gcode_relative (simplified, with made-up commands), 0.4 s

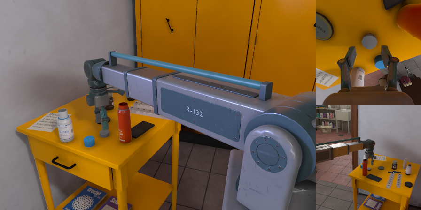R 657 -368 56, 0 0 -100, -78 63 0, 58. Base. Camera 147 419 548, 30 -86 -41, -95 -32 0

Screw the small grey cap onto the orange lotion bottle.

G91 G1 X-1.4 Y-0.1 Z-4.0
